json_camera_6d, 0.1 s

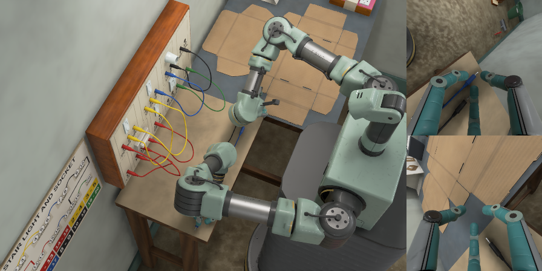R 198 -126 1923, 29 -22 93, -28 91 31, 36, tips 0 -26 147, 22 13 146, -22 13 146. L -7 273 1713, -27 90 35, -30 26 -92, 27, tips 0 22 146, 18 -11 147, -19 -11 146. Base. Camera 1660, 0 -49 -87
{"right": {"position": [0.198, -0.126, 1.923], "rotation": [0.914, 0.352, -0.202, -0.282, 0.909, 0.307], "gripper": 0.036, "thumb": [0.000, -0.026, 0.147], "index": [0.022, 0.013, 0.146], "middle": [-0.022, 0.013, 0.146]}, "left": {"position": [-0.007, 0.273, 1.713], "rotation": [0.914, 0.352, -0.199, -0.301, 0.263, -0.917], "gripper": 0.027, "thumb": [0.000, 0.022, 0.146], "index": [0.018, -0.011, 0.147], "middle": [-0.019, -0.011, 0.146]}, "base": [0.000, 0.000, 0.000]}

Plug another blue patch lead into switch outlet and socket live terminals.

{"right": {"position": [0.198, -0.126, 1.923], "rotation": [0.914, 0.352, -0.202, -0.282, 0.909, 0.307], "gripper": 0.036, "thumb": [0.000, -0.026, 0.146], "index": [0.022, 0.013, 0.146], "middle": [-0.022, 0.013, 0.146]}, "left": {"position": [-0.012, 0.282, 1.721], "rotation": [0.915, 0.351, -0.199, -0.327, 0.355, -0.876], "gripper": 0.016, "thumb": [0.000, 0.016, 0.145], "index": [0.009, -0.006, 0.143], "middle": [-0.011, -0.007, 0.143]}, "base": [0.000, 0.000, 0.000]}
